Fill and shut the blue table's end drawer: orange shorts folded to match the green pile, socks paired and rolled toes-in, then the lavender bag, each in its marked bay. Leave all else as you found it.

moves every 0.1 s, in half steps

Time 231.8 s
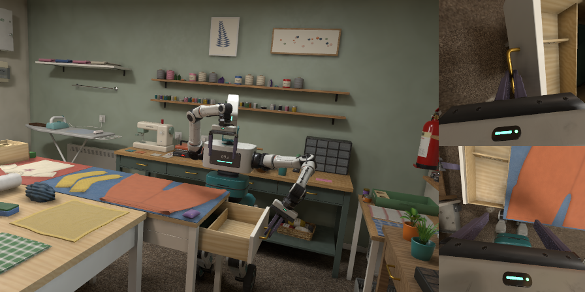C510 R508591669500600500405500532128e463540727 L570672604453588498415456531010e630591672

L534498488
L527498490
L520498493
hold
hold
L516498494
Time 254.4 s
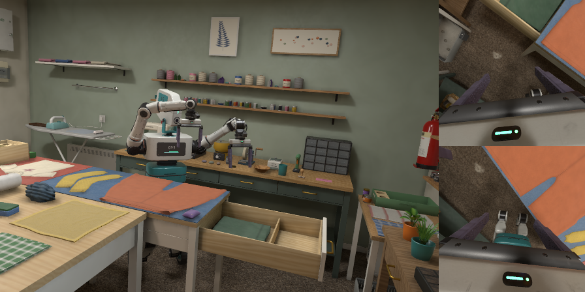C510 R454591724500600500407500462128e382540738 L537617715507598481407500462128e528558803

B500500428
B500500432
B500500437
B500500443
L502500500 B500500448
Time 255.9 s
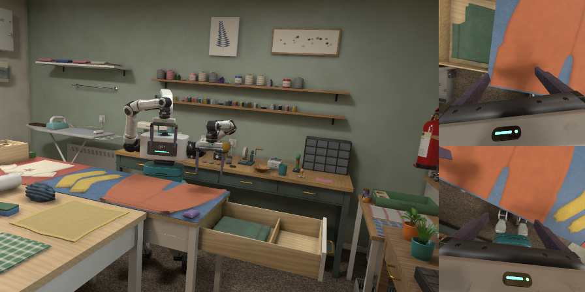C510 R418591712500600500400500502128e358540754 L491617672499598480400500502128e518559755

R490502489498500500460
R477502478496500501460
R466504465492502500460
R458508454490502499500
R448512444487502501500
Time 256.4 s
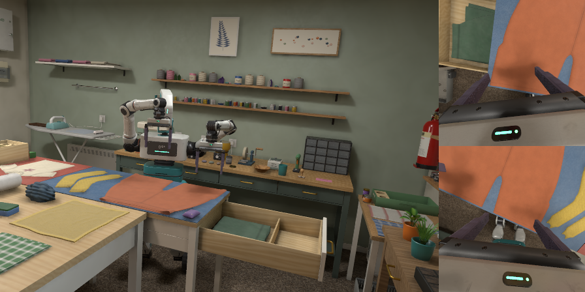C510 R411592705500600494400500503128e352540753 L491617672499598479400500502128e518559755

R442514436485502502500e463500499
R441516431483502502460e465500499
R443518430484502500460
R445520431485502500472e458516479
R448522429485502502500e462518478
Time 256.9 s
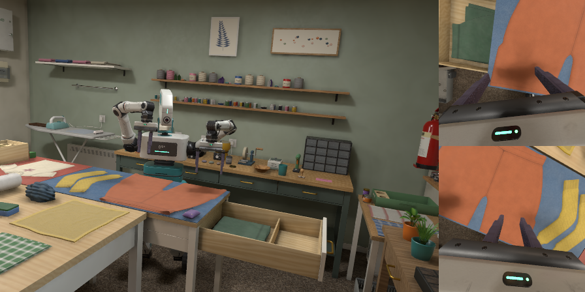C510 R395597686499598480400500505046e341542750 L491617672499598479400500502128e518559755

R452524430483502502500
R452524430484502500500
R454524429484502500500
R456526429483504502500
R460528430483502502500
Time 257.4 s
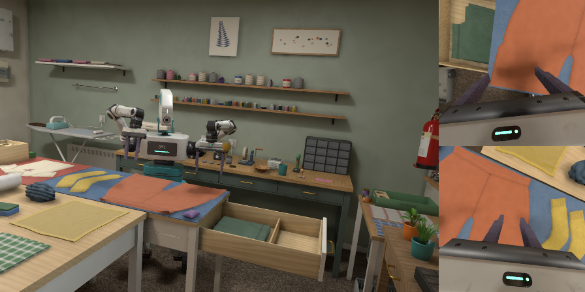C510 R381605664497593464400500508046e334547745 L491617672499598479400500502128e518559755

R462528431485502500500e479526476
R462530429486504499500e482530473
R464530429486504499500
R468532430488502499500e489534470
R473538429488502499500e488542464
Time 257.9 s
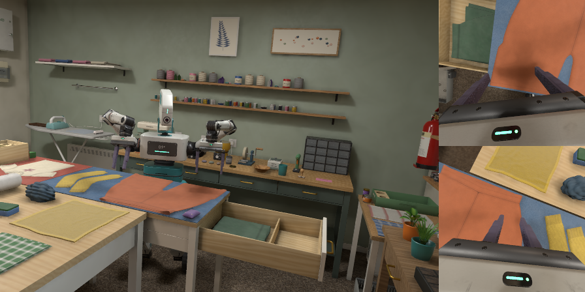C510 R371614644497588453401502510046e329555738 L491617672499598479400500502128e518559755

R475544428488504499500
R477544428488504499500
R479546429488502499500
R483548430488502499500
R487544439490502498500e508548469
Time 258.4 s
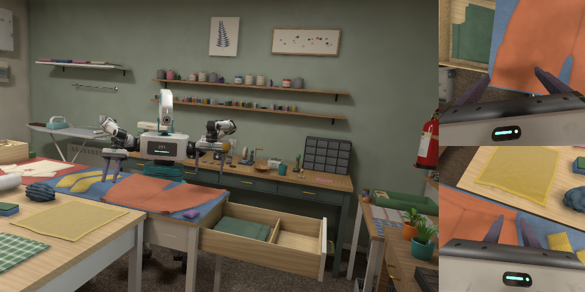C510 R365627625496583445401504512046e331567729 L491617672499598479400500502128e518559755

R490536450492502498500e506544475
R491528461494502500500
R497520470494502500500
R500510485
hold
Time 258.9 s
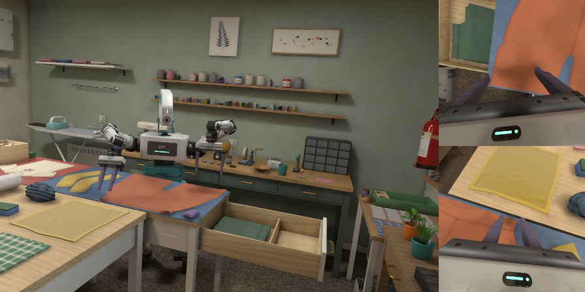C510 R363633617496581441401505514046e333576724 L491617672499598479400500502128e518559755

hold
hold
R498500500 L502500500
L507496504500496502500
L513492507499494504500
L518488511499492506500
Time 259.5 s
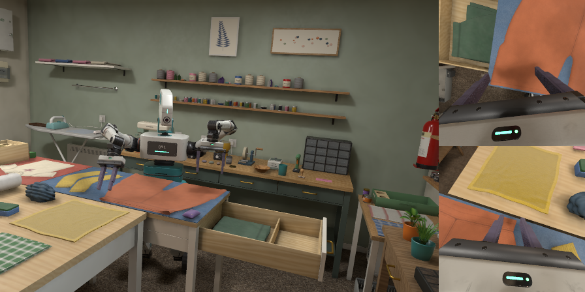C510 R363633617496581441401505514046e333575724 L492616672499598479400499501128e519559757

L523486514498488508500
L529484518498484510500
L534482521498482510500e520504534
L537480526499482514500e523504539
L538480530498480518500
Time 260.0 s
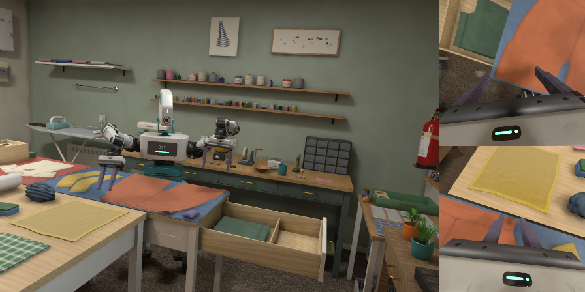C510 R363633617496581441401505514046e333575724 L501611678491597476402488485128e526561765

L539482535498478518500
L536484538498476522500e532526545
L533486539500476525500e531530547
L529490540501478529500e532538545
L523494541500480531500e532546543
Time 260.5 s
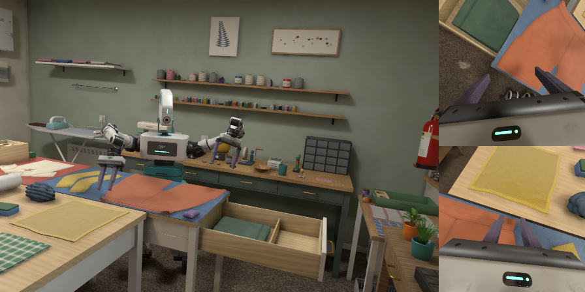C510 R363633617496581441401505514046e333575724 L511607688475592471413465465128e535569778

L515498539502482533500e532556543
L505500538503484536500e530562535
L495502536504486540500e528570530
L486504531504490540500e524576520
L472504528506496541500e518578509
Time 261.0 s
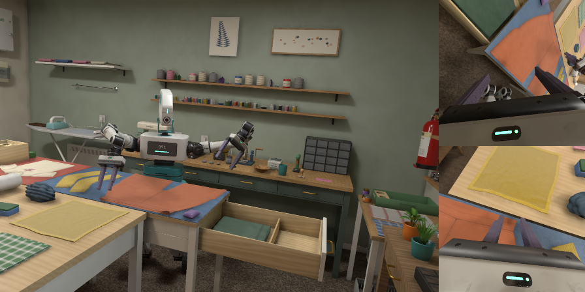C510 R363633617496581441401505514046e333575724 L511607698448579467437438453128e544588787

L461502525506502541500e514580495
L452498519506506541500e508582484
Re500500502 L441496514508512541500e502580469
L434496510509516539500e494578457
L423494501508520535500e486576441
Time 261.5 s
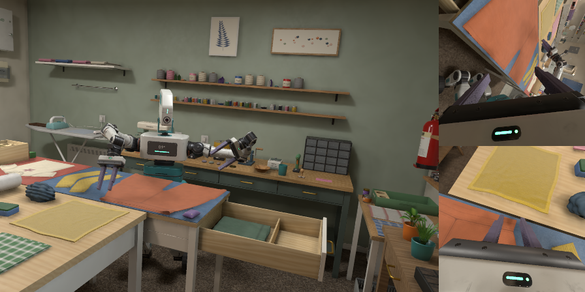C510 R363633617496581441401505514046e333575724 L497606703419554477461422451128e545611781

L415496493507524529500e477568426
L403494484506528524500
L392492479505530520500
L380490478505532514500e448530396
L369488481502534507500e438514394
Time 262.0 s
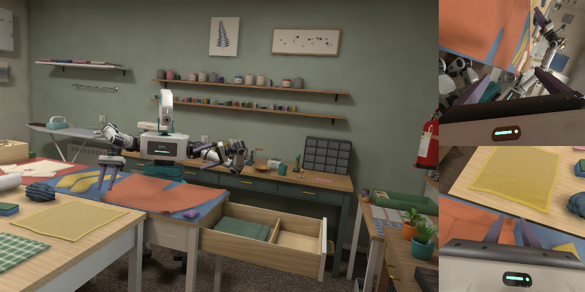C510 R363633617496581441401505514046e333575724 L472605700407537502466417455128e535626755

L358484489500534500500e431496396
L353482502497534495500e426478401
L352482516495534488500e420462408
L355484527492532482500e414452416
L361488537489530479500e409440426
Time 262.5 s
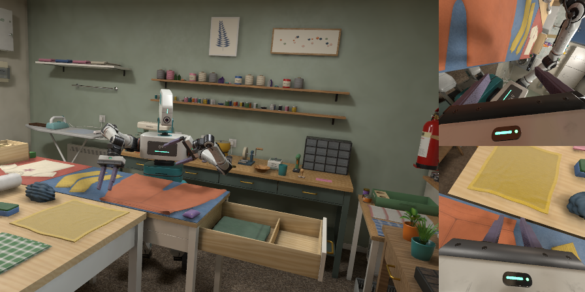C510 R363633617496581441401505514046e333575724 L427600702418545535445421473128e512618728

L368496547488528474500e410432440
Re500498502 L379504554485526471500e412426455
L391512557481522468500e415422468
L403520556479518468500e413422478
L417528551477516467500e414426489
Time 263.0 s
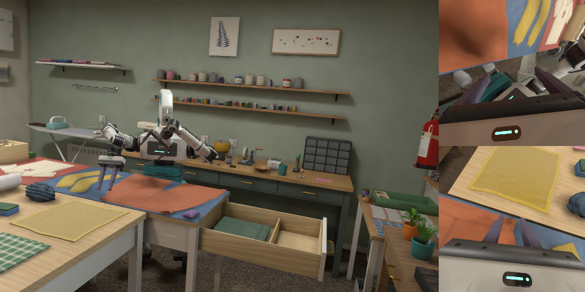C510 R363633617496581441401505514046e333575724 L395602717446572543420440501128e486597716

L431534546475514467500e419426500
L442538541475512469500e426430508
L452538533475508469500e430436515
L463538526474506471500e435440521
L472540520476504473500e440448524
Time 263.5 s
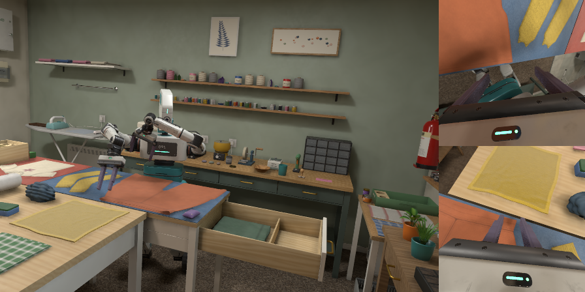C510 R363633617496581441401505514046e333575724 L379613728477593527407471521128e464578719

L480536514475504475500e446456526
L485532509477504478500e450460527
L489528503480502481500e459468525
L494524500482500483500e466474522
L496520499485500486500e472478522
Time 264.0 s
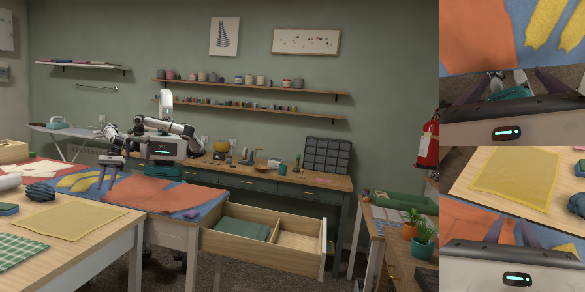C510 R363633617496581441401505514046e333575724 L376622730498600507404496527128e451567726

R500500500 L499516498488500489500e477482519
L499512498489500493500
L499506498493500496500
L500504500
hold
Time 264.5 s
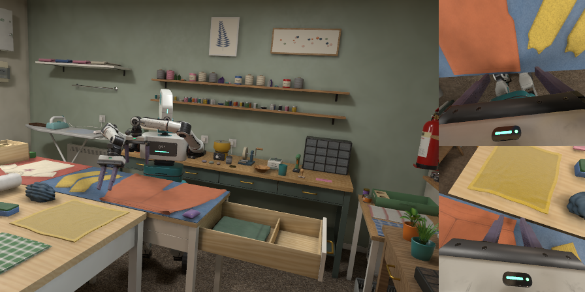C510 R363633617496581441401505514046e333575724 L375625730505600499404505527128e447565729

L500500500500500500500
hold
hold
R500504500 L500506500500500500460
R502506500 L498516500500500500460
R500510498 L496526501500500500460
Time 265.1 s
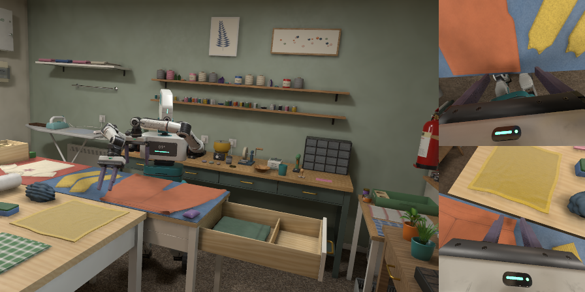C510 R364633617496581441401505514046e333575724 L375626730505600499404505527128e447565729

R500514498 L495534503
R502516499 L495538503500502500460
R502514500 L496538501500502500460
R502514500 L494536500500500500475e495508497
R502514499 L495534503
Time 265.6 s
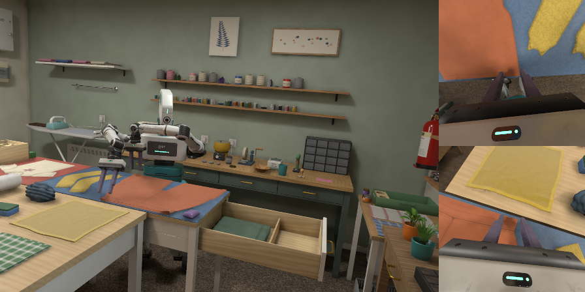C510 R364637617496581441401505514046e333577723 L374636730505600499404505527046e445569727

R502512499 L497528503
L498520501
R500502500
hold
hold
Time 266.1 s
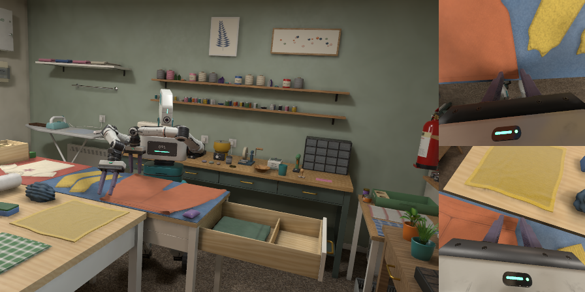C510 R364639616496581441401505514046e333577723 L373641731505600499404505527046e444571726

hold
L500502500
R500502500 L500504500
L500504500
L500504500
L500504500
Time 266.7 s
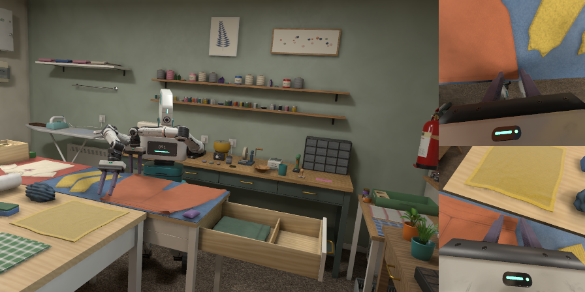C510 R364639616496581441401505514046e333578723 L373642731505600499404505527046e444571726

L500504500
hold
R500502500 L500502500
L500502500
L500502500
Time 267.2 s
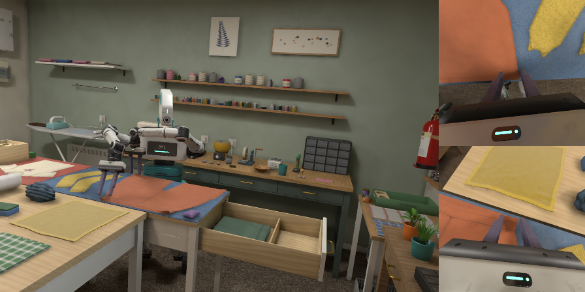C510 R364640616496581441401505514046e333578723 L373642731505600499404505527046e444571726

L500502500
L500502500
L500502500
L500502500
R500502500 L500502500
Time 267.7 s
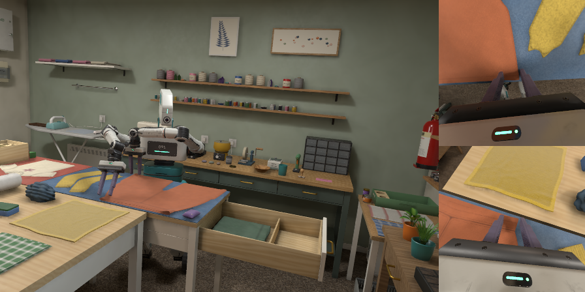C510 R364640616496581441401505514046e333578723 L373643731505600499404505527046e444572726

hold
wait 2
L500502500
L500504500
L500506500
L500506500
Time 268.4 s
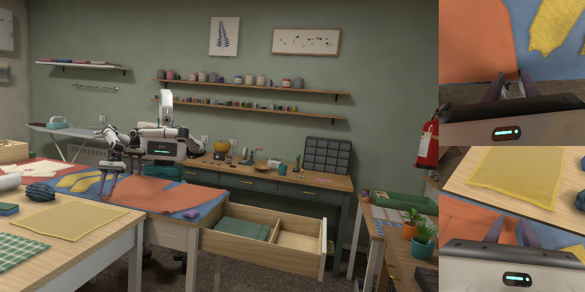C510 R364640616496581441401505514046e333578723 L373644731505600499404505527046e444572725

L500506500
L500506500
L500508500
L500508500
L500500500
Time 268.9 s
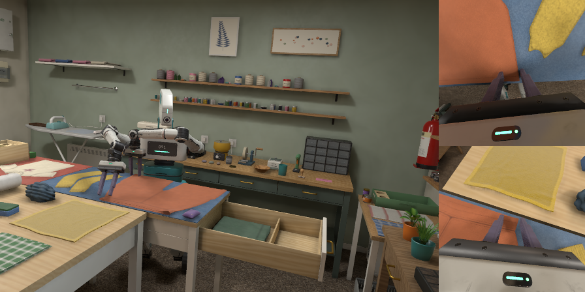C510 R364640616496581441401505514046e333578723 L373645731505600499404505527046e444573725

hold
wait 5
R500502500
R500504500
R500506500
R500506500
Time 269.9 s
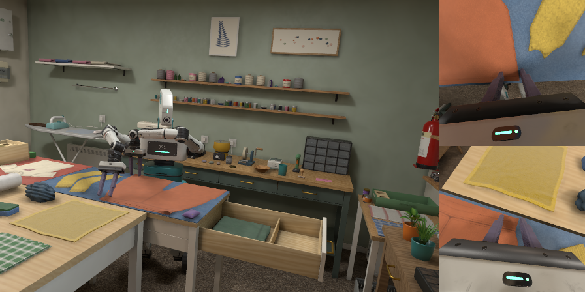C510 R364641616496581441401505514046e333578723 L373645731505600499404505527046e444573725

R500506500
R500506500
R500506500
R498506500
R498506500
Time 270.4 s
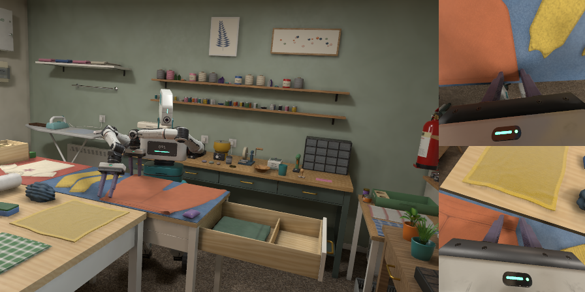C510 R364642616496581441401505514046e333579722 L373645731505600499404505527046e444573725

R500506500
R500506500
R500506500
R500504500
R500506500
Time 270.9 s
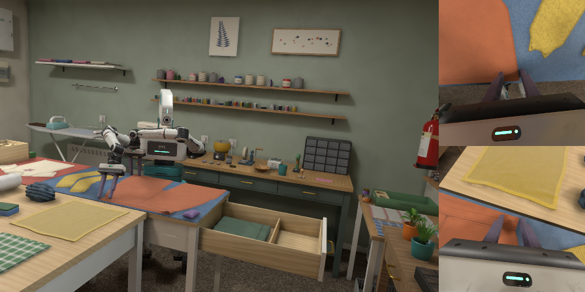C510 R364643616496581441401505514046e333579722 L373645731505600499404505527046e444573725

R500508500e494510499
R500508500e493514496
R500510500e497510497
Re499508498
R500502500
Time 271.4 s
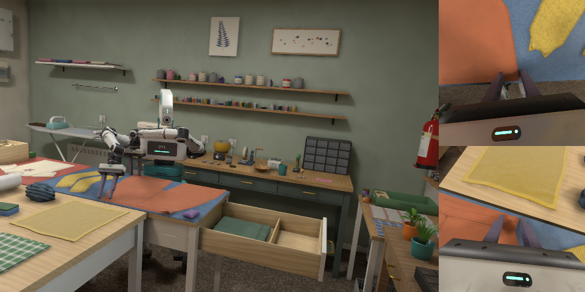C510 R364644616496580441401505514046e331581722 L373645731505600499404505527046e444573725

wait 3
R500502500
hold
R500502500500500500494 L500500500500500500493
R502504500 L500502498
R502504499500500500484 L502504499500500500483
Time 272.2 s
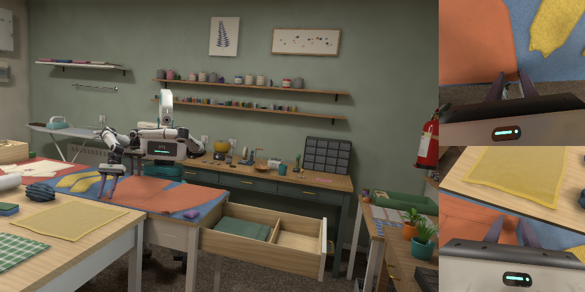C510 R364644616496580441401506514045e331581722 L373645731505600498404505527031e444573725

R505506497 L505504497
R505506497502500500490 L507504498500500500490
R505506497502500500490 L507504498500500500490
R507506498501500502490 L507504498500500500490
R505508497500500502490 L507504498500500500490
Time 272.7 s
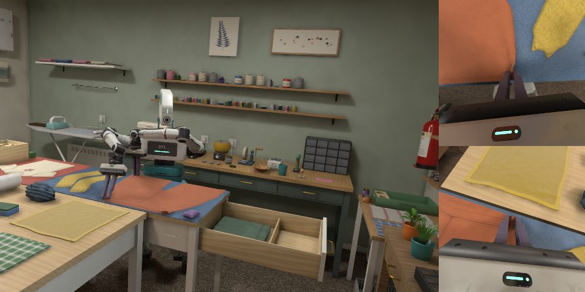C510 R366643616496581441401505514017e333581721 L375645730505600498404505527011e446572725

R503508497500500500491 L504506499500500500496
R500508498
hold
R499508498502500500495
R499508498502500500495
